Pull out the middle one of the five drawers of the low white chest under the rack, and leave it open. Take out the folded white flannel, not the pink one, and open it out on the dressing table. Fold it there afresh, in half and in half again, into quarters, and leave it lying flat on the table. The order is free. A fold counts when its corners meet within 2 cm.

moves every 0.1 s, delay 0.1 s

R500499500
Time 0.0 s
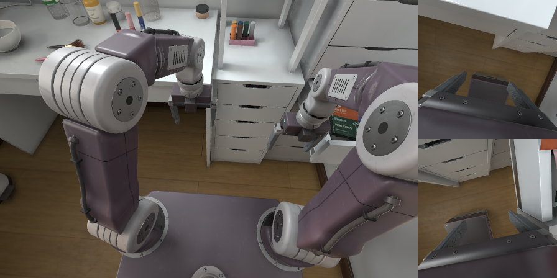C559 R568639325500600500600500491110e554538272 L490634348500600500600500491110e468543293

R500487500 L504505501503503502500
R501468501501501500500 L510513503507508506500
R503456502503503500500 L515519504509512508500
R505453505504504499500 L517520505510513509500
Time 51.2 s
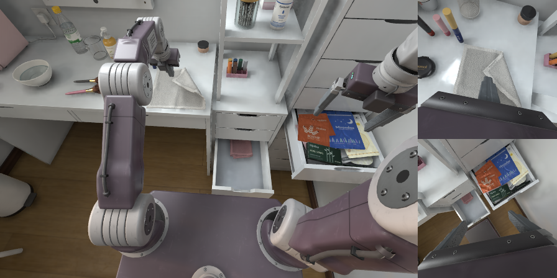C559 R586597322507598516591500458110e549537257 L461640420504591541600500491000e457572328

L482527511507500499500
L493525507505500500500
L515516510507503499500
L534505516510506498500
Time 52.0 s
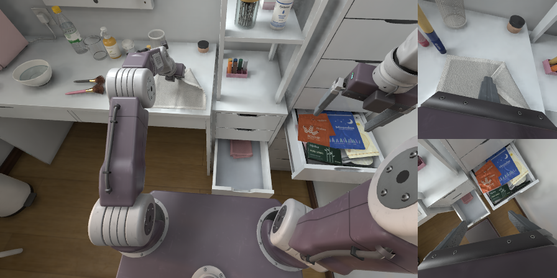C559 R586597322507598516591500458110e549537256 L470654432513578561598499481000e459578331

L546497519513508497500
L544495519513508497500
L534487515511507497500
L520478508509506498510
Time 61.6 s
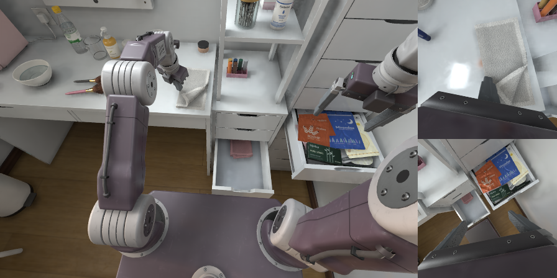C559 R586597322507598516591500458110e549537256 L470650407505596527586510449000e462570327

L519505481493516505500
L524504479494516504500
L528503477494515503500
L532501475495513502500
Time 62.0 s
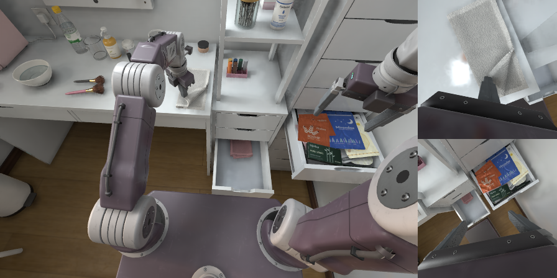C559 R586597322507598516591500458110e549537256 L477653399502599516572510431000e466571327

L534500473496511502500
L530495475499511502500
L523491480502512502500
L512486489505515503500
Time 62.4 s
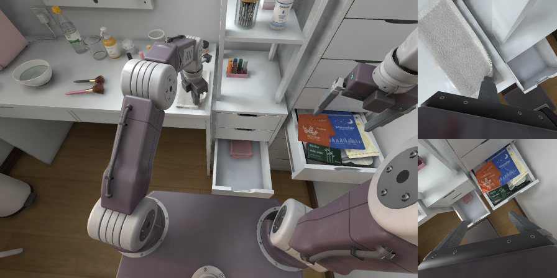C559 R586597322507598516591500458110e549537256 L490653388500599511558509419000e473566322

L503482496507516503510
L498481499508516503508
L495483500508517504522
L490487500508517504500
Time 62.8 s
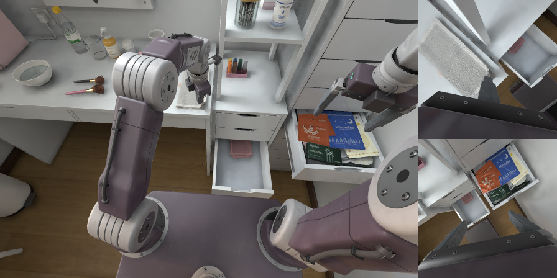C559 R586597322507598516591500458110e549537257 L493646386499598520538519409000e474558315

L486491500508516504539
L484493500508516504500
L484492500509517504540
L484492500509517504517
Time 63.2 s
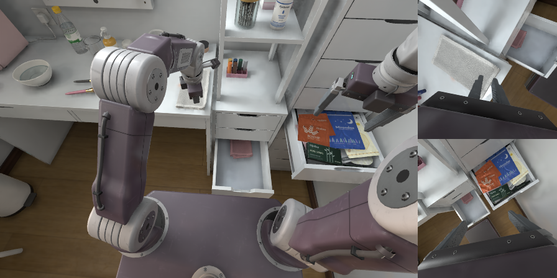C559 R586597322507598516591500458110e549537257 L488642386500595532513532406039e470552309

L486493500508515504500
L491495500505509502500
hold
hold
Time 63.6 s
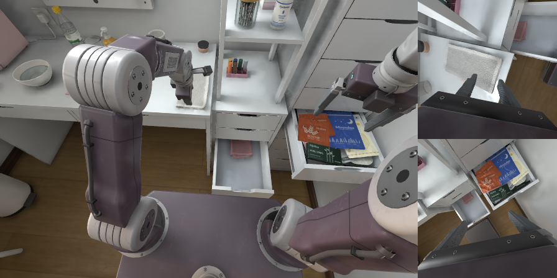C559 R586597322507598516591500458110e549537257 L483639386504591542492542410056e466548303

hold
L499518496500500500513
L499535492500501500518
L499539491
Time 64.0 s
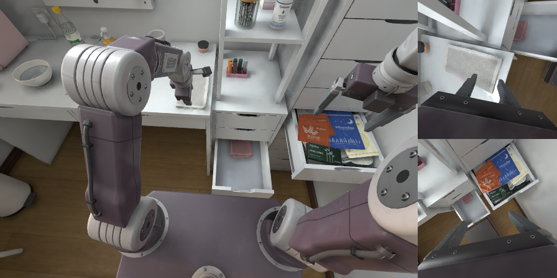C559 R586597322507598516591500458110e549537257 L483642386504591542492542410056e466548304

L499533494
L500527496
L500520497500500500483
L499510491
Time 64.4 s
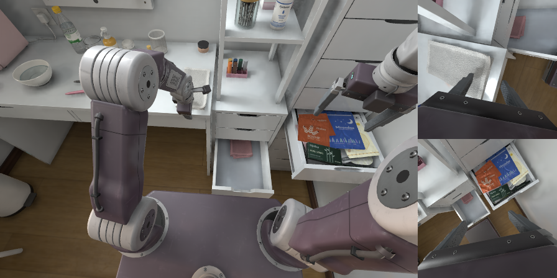C559 R586597322507598516591500458110e549537257 L483657383504591542491542410074e468552309

L498500483500500500478
L498497477
L498499478499500500486
L499498489
